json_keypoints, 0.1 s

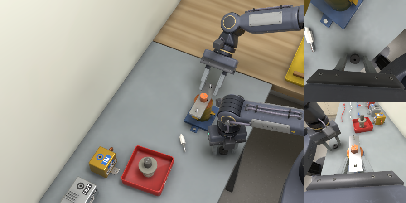R 475 -275 103, 15 76 -63, 98 -18 1, 40. L 383 -119 14, 0 0 -100, -92 -40 0, 50. Camera 348 628 1291, 20 -55 -81, -95 -30 -3
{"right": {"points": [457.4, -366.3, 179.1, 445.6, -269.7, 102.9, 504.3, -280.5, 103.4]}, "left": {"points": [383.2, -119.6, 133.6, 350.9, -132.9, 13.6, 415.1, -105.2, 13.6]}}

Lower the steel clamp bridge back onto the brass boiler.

{"right": {"points": [457.9, -366.4, 178.2, 438.3, -268.3, 101.9, 512.7, -282.0, 102.5]}, "left": {"points": [383.0, -118.8, 133.7, 369.4, -125.1, 13.7, 396.8, -113.2, 13.7]}}
